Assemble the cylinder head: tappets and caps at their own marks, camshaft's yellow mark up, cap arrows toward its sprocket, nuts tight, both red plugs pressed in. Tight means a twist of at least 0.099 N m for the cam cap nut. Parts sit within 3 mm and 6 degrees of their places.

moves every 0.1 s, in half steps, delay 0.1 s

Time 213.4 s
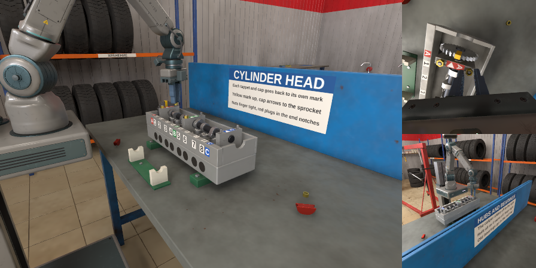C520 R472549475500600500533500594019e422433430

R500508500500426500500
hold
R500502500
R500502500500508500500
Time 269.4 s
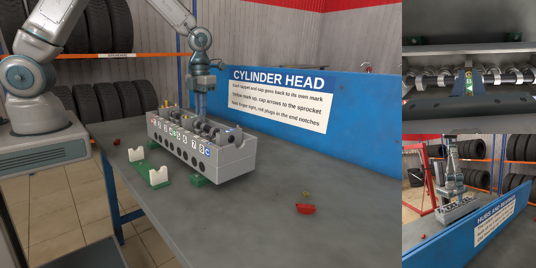C520 R497551439500600499543500410012e428438436

R504502499500622498500
R504502499502622500500
R504502499502624500500
R504502499500624500500
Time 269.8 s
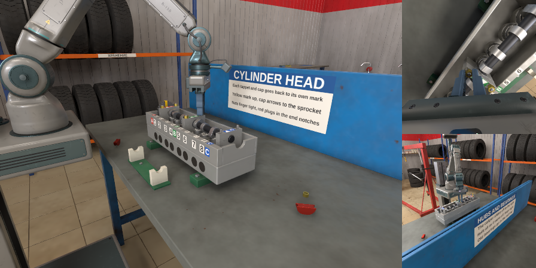C520 R497551439499600500457499410012e427439443

R503502496500624500500
R503502496500622500500e497514546
R503502496500622500500
R501502496498624500500
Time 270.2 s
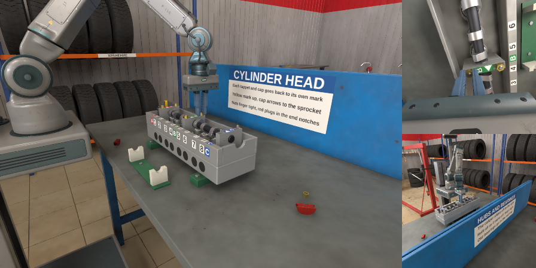C520 R497551440499600500401499487012e426442452

R501502496500624500500
R501502496500624502500
R499502496500622502500
R499502496500596502500
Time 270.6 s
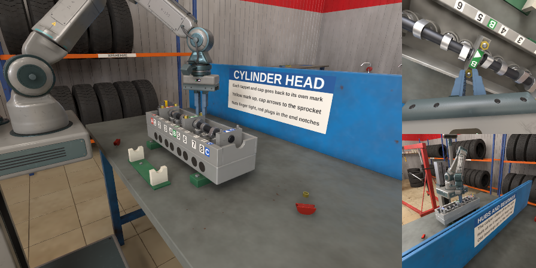C520 R497551440500600501420499560012e426446460

R498502498500552500500
hold
R498502498
hold
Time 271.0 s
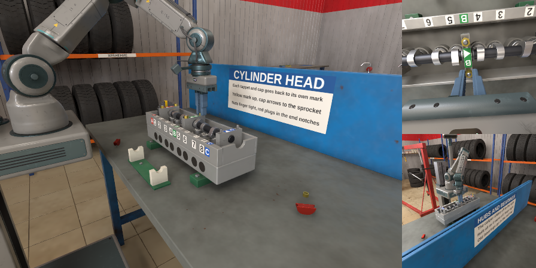C520 R497551439500600501443499582012e426447462

R498502498498502502510
R498502498498502502509
hold
hold
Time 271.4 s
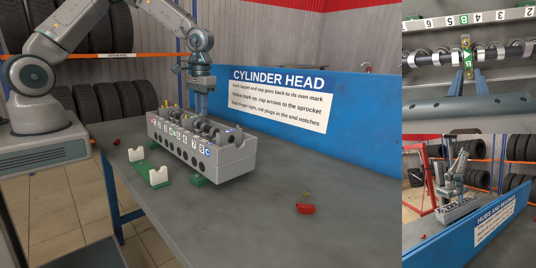C520 R497551439500600500444500583021e426447463

R500490502
R499472504
R493460523500496500500
R487458554500488500500
R481470586500472500500
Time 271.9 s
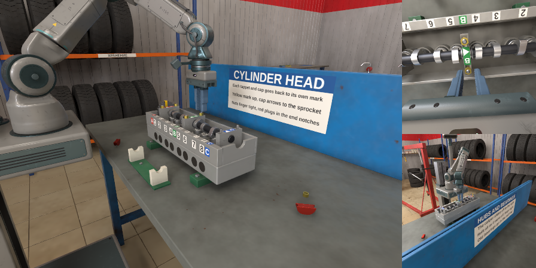C520 R496545442500600500443500582021e421444464

R477490603500456500500
R475510611500442500500
R475522613500436500500
R475528611500434500500
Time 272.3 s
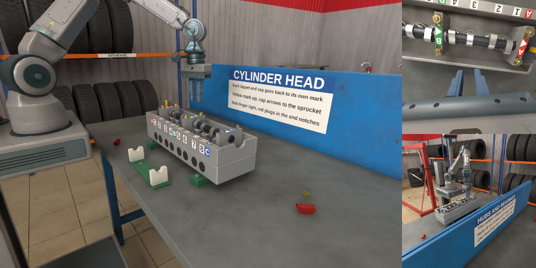C520 R492544464500600500419500558021e414443468

R475532611500434500500
R476534609500432500500
R476536609500434500500
R474538609502434500511
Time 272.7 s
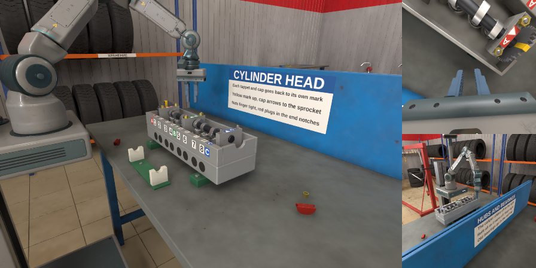C520 R487551487500600499401500513021e413446474

R476538609502434500500
R476540607500434500500
R476540607500436500500
R476540607500436500500
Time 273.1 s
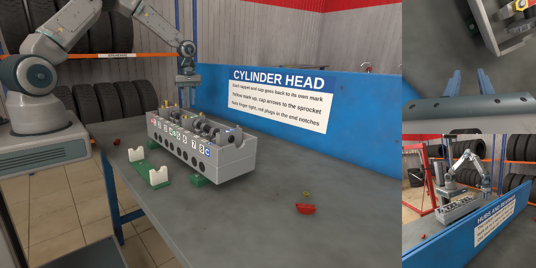C520 R482559509500600499406499466032e414454482

R476540605500436500500
R476544605502436500500
R476544605502436500500
R477546602502440498500
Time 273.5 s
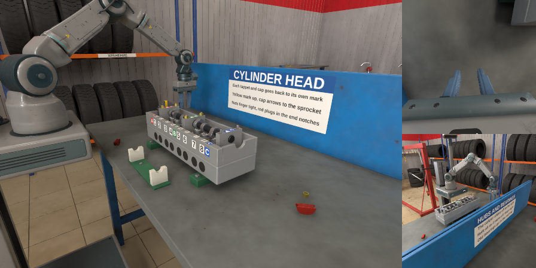C520 R477568532499600499431499427032e416465490

R478550598500450498500
R482550578500464500500
R490544549500482500500
R498528520502494500500
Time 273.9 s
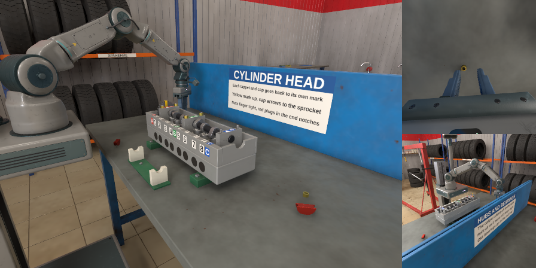C520 R472578550500600499458499409032e418478497

R499512506
hold
hold
hold
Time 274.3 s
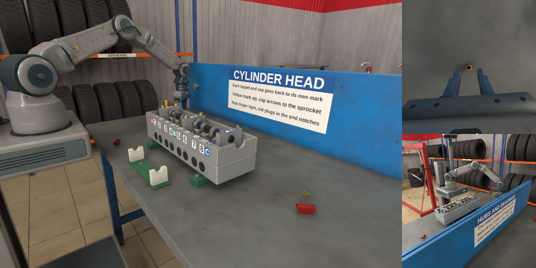C520 R472581551500600500459499409032e418479497

hold
R502516498500496498500
R505532497500494498500
R505538497
R502532498
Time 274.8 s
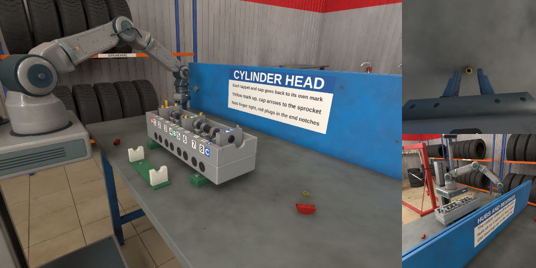C520 R473586551500600500462500408032e419482498

R500520498
hold
hold
R500500500500500500468
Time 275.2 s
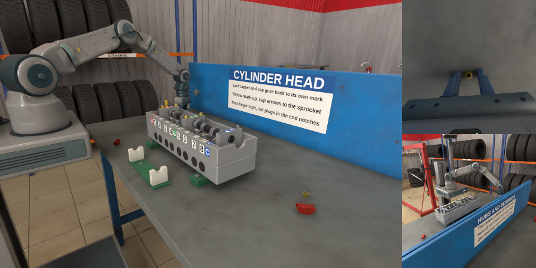C520 R473588551500600500462500408032e419483498

hold
hold
hold
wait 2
R502482492
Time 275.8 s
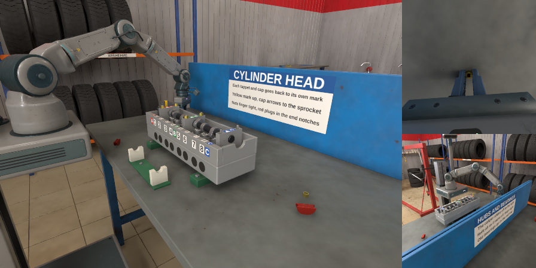C520 R473588551500600500462500408012e419483498

R506464481500498500500
R518450453500494500500
R525448426500488500500
R531448408500476500500e510428451
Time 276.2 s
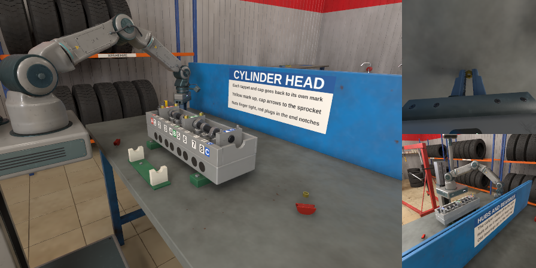C520 R476580542501600500466500406012e420473493

R533450400500466500500e513432446
R533456397498456500500
R536458395498450500500
R536460395500448500500
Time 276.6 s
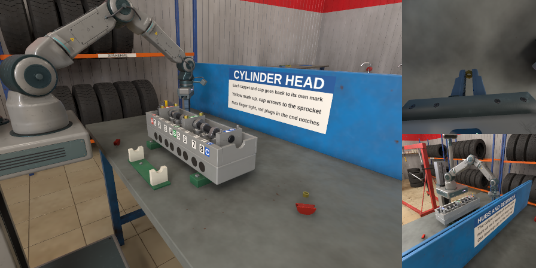C520 R483570521501600500495500400012e424460480

R536462395500450500500
R536464393500450500500
R536466393498448500500
R536466393498448500500
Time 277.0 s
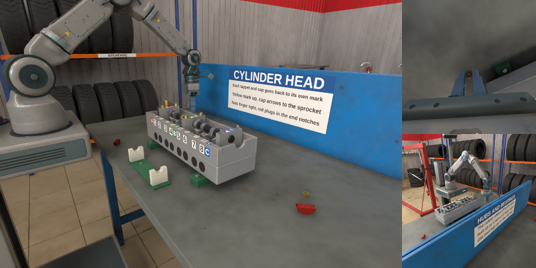C520 R489563502501600501527501404012e428450465

R536466393500448500500
R536468393500450500500
R536470391500450500500
R536470393498450500500
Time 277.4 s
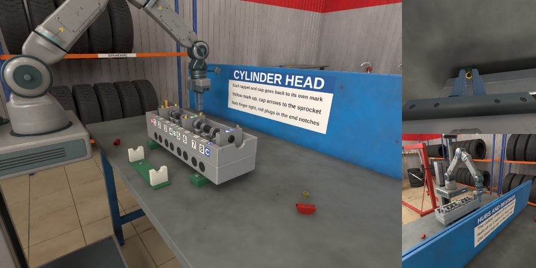C520 R497557479500600501560501420012e432445449

R536470391498448500500
R536472391500448500500
R536472391500450500500
R536472391500450500500
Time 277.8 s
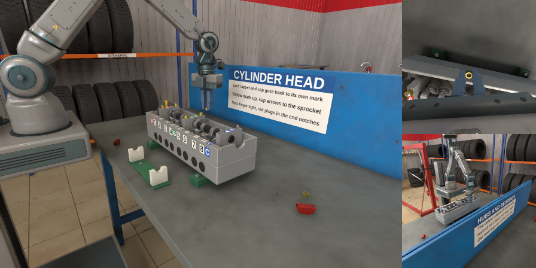C520 R506550454500600502587501451012e434442435

R536474393498450500500
R536476391498450500500
R537478389500450500500
R537480389500450500500
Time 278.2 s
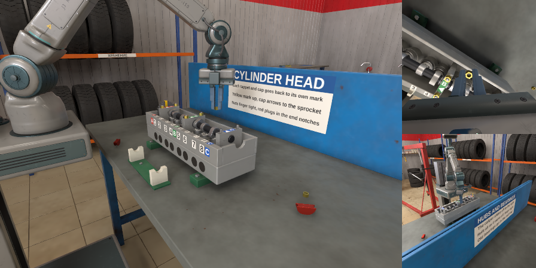C520 R512545434499600501598501481012e437443422

R537482389500452500500
R536486395498460500500
R533492400498470500500
R523502425500484500500
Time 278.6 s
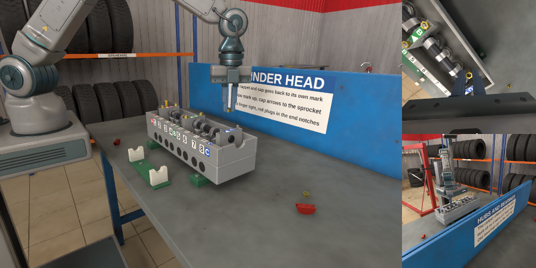C520 R520542412498600501599501512012e440448410

R516510452500494500500
R509508477
hold
R500500500
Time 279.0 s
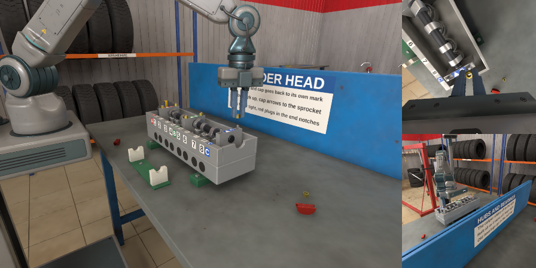C520 R523543403498600501599502517012e442450407

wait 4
R500500502
hold
hold
hold
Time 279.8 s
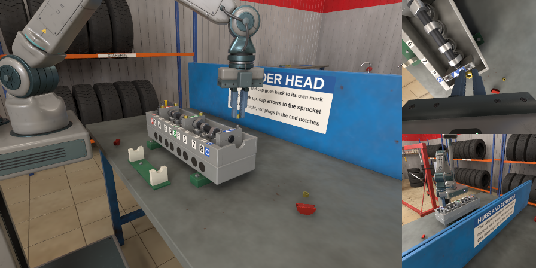C520 R523543403498600501599501517012e442450407

R500510500500500498500
R500520500499500496500
R500524500
R500520500
R500518500
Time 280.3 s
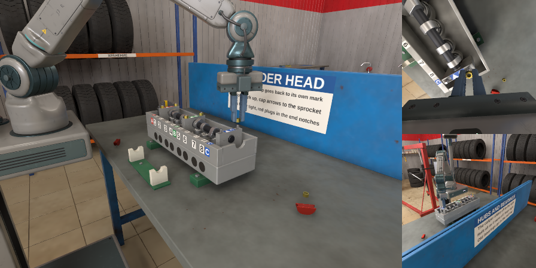C520 R523547403500600500599500517012e443451407

R500516500
R500510500
R500504500500508500500
R498500500500548500500
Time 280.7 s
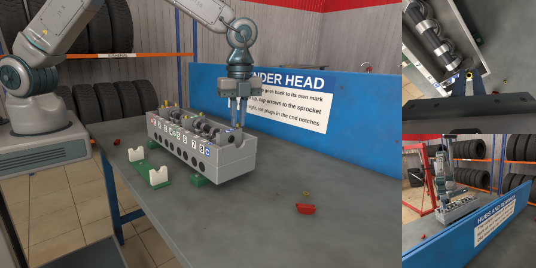C520 R523550403500600500599500515012e444451407

R498498498500594500500
R498498498500620500500
R498498500500626500500
R498498500502624500500
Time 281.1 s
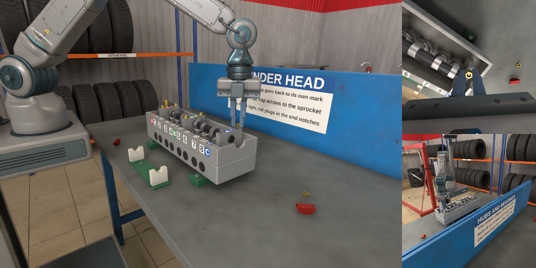C520 R523550403500600500588500452012e444451414

R498498500502624500500
R498498500500624500500
R498498500500626500500
R498500500502626500500
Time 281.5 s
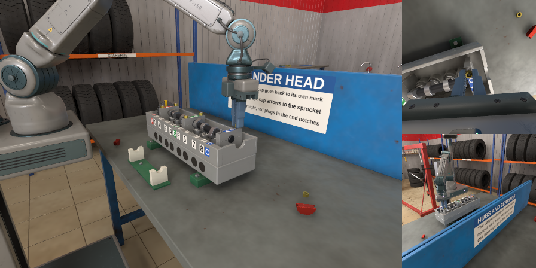C520 R523550403500600500517499402012e445452421

R498500500502624500500
R498500500500624500500
R498500500500624500500
R498500500502624500500e508516540
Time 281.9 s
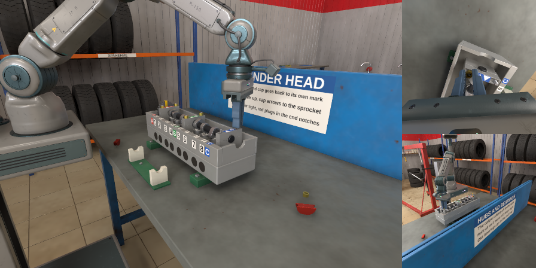C520 R523550403500600499434500425012e446454428

R498500500502624500500
R498500500500624500500
R498500500500626500500
R498500500502626500500
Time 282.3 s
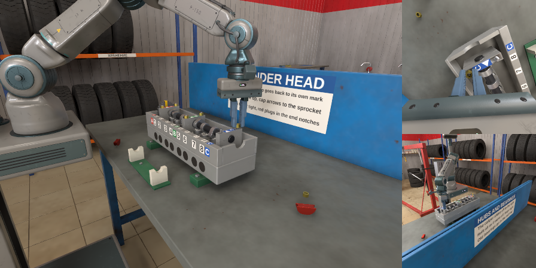C520 R523550403500600500400500505012e448457436

R498500500502624500500
R498500500502624500500
R498500500500616500500
R498500500500576500500
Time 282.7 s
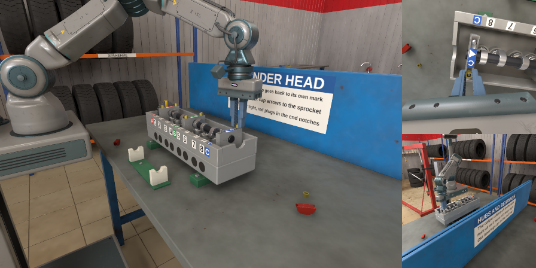C520 R523550403500600500449500586012e449461442

hold
hold
hold
R498500500500500502510
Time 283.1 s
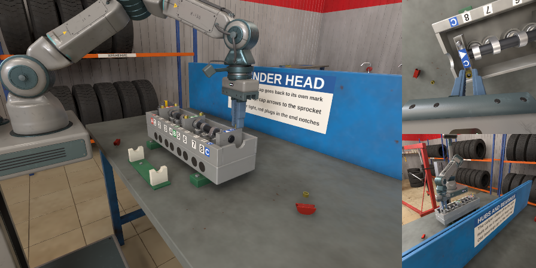C520 R523550403500600500461500592012e450462443

R498500500500500502509
hold
hold
R500500500500472500500
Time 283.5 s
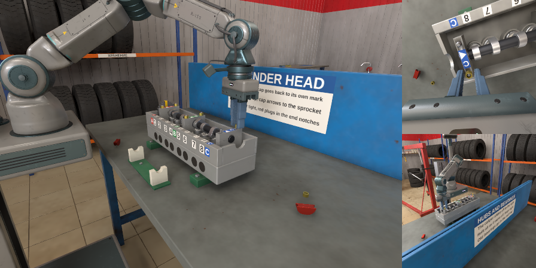C520 R523550403499600500460500592021e450462443

R500500500500426500500
R500498498500392500500
R500498500500380500500
R500498500500380500500
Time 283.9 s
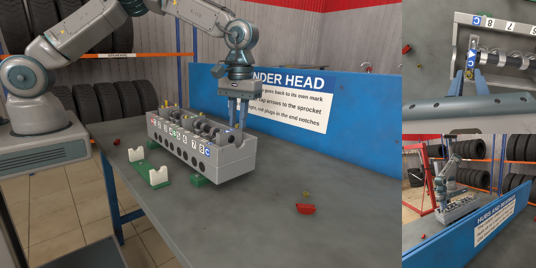C520 R523550403499600500413499549021e449459438

R500498500500380500500
R500500500500378500500
R500500500500378500500
R500500500500378500500
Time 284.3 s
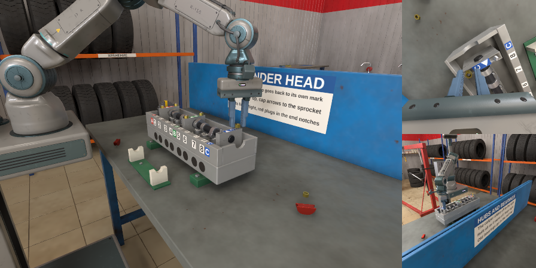C520 R523550403499600500411499455021e447455431

R500498500500380500500
R500500500498380500500e495490474
R500500500498378500500
R500500500500378500500
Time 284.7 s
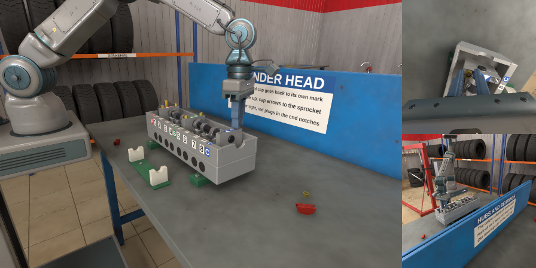C520 R523550403500600499467499406021e446453425

R500498498500380500500
R500498498500380500500
R500500502500378500500
R500500500500378500500
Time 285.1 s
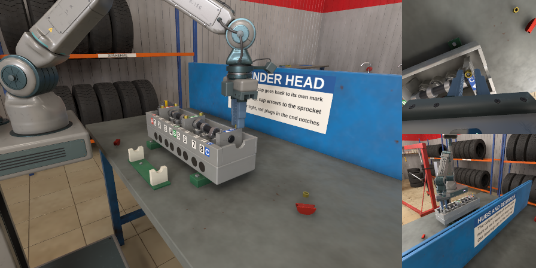C520 R523550403500600500551500414021e445451417

R500500500498380500500
R500498500498380500500
R500500502500378500500
R500500500500378500500
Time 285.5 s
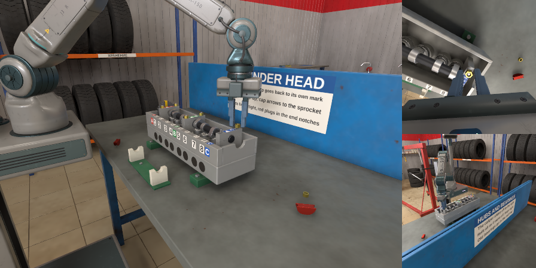C520 R523550403500600500600500495021e444451410

R500500498498380500500
R500500500498380500500
R500500502500378500500
R500500500500404500479
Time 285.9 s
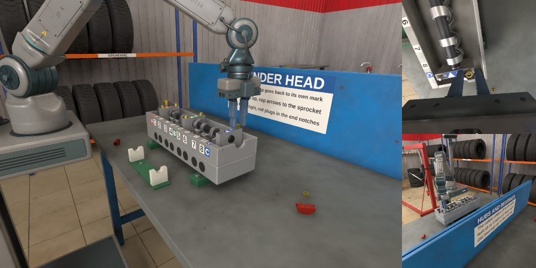C520 R523550403500600500576500565021e443452402

R500500500500452500500
hold
R498500500
R498500500500526500500
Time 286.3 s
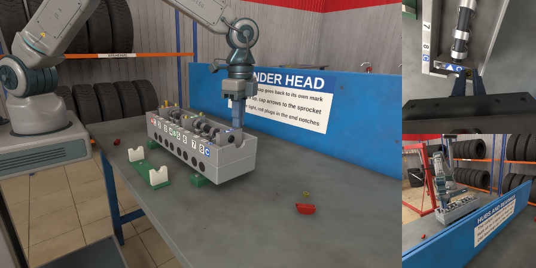C520 R523550403500600500560500580012e443453401

R498500500500572500500
R498500500502608500500
R498500500502622500500
R500500502502622500500
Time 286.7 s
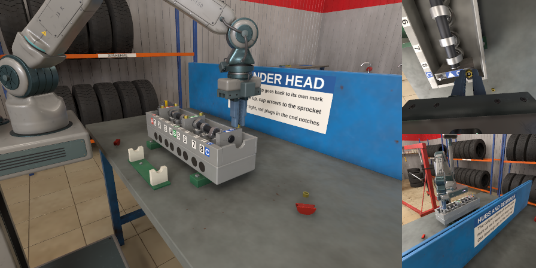C520 R523550403500600500596500527012e444452406

R500500502500620500500
R500500502500620500500
R500502500502622500500
R500502500502622500500
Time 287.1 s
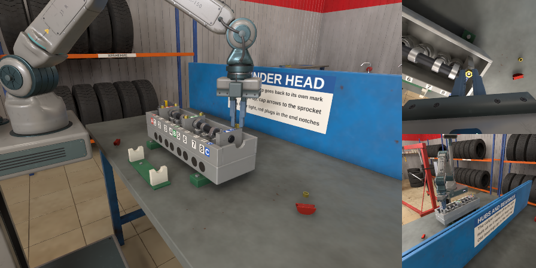C520 R522550403500600500576500435012e444451413

R502502500502622500500
R502502500500622500500e506506542
R502502500500620500500
R502502500500620500500
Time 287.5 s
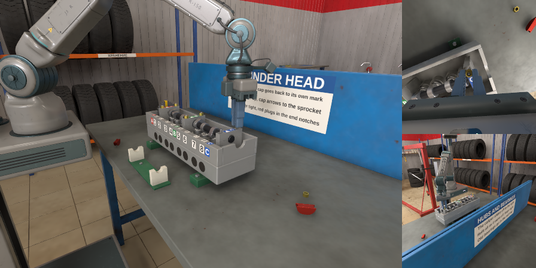C520 R522550403500600500510500400012e445452421

R502502498500622500500
R502502498500622500500
R502502498500622498500
R500502498500622498500
